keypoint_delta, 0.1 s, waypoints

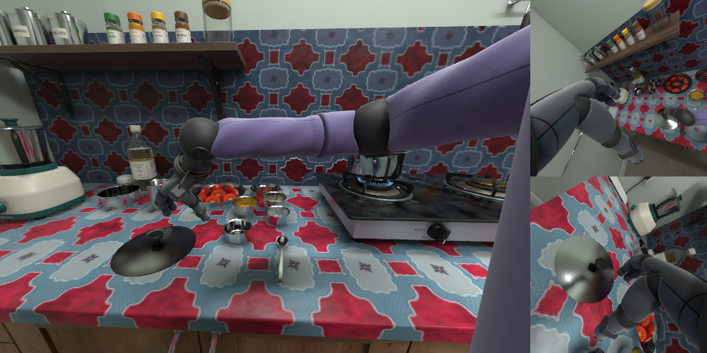R -182 201 365, 10 95 30, -94 -1 34, 83, tips 17 -11 104, 26 92 107, 7 92 107. L -143 -360 159, -4 100 4, 68 5 -73, 83, tips 17 11 104, 26 -92 107, 7 -92 107. Camera 293, 0 30 95, 100 0 0

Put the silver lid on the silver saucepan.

R456505524482511455481511452t500499500i500500500m500500500 L499501501502498498502500498
